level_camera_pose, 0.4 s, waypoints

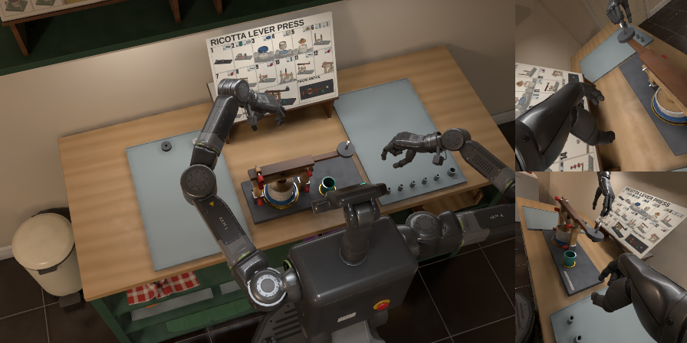R 442 1556 975, -36 93 -12, -82 -25 51, 15, tips 15 26 124, 15 69 125, 7 43 74, -10 41 66, -22 39 60. L 45 1491 1071, -1 100 0, -93 -1 -36, 65, tips 15 -6 124, 24 -86 125, 6 -86 126, -10 -41 66, -21 -39 60. Base. Camera 1708, 1 86 51, 100 -1 0
R610889494464593488418475551015t500500500i500500500m500500500r500500500l500500500 L511873518499600500407499464065t500500500i500500500m500500500r500500500l500500500 B500500500

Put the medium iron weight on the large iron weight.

R610889494465593488418475551015r500500499 L478892517500600500415500447065t500501500i500499500
